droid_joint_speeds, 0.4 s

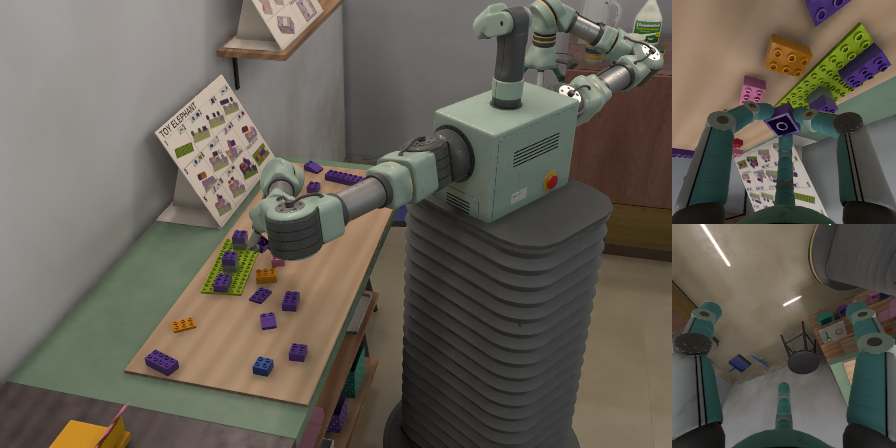R joints 121 90 -88 130 -133 154 91, 260 -428 239, 0 0 -100, 37 93 0, 142, tips 0 -82 147, 71 41 147, -71 41 147. L joints 78 102 -87 138 -133 71 131, 344 440 88, 45 0 -89, -27 95 -14, 28, tips 0 20 144, 21 -10 145, -21 -10 145. Torso joints 347. Base. Camera -963 1225 1056, 68 -52 -52, -62 -78 -3

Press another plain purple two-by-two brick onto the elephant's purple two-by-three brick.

[0.00, 0.00, 0.00, 0.00, 0.00, 0.00, 0.00, 0.00, 0.000, 0.000, 0.000, 0.000, 0.000, 0.000, 0.000, 0.000, 0.000, -0.09, -0.26, 0.29, -0.23, 0.68, 0.26, -1.66, 0.91, 0.000, 0.000, 0.000, 0.000, -0.003, 0.002, 0.001, -0.003, 0.002, 0.000, 0.000, 0.000, 0.000]
